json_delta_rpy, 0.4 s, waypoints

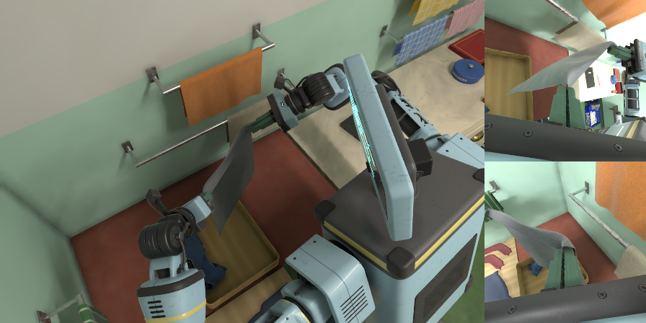R 479 112 444, 35 80 -49, 91 -40 -1, 2. L 376 352 448, 41 -70 -59, -33 -71 62, 2. Base. Camera -16 511 1220, 45 -32 -83, -61 -79 -3

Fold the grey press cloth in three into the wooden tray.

{"right": {"position": {"x": 8.3, "y": -53.3, "z": -19.1}, "rotation": {"roll": -3.6, "pitch": 1.4, "yaw": -1.1}, "grip": 0.00}, "left": {"position": {"x": 8.4, "y": -54.2, "z": -19.8}, "rotation": {"roll": -4.7, "pitch": 12.7, "yaw": -6.2}, "grip": 0.00}, "base": {"forward": 0.1, "left": 0.1, "turn_left": 0.0}}
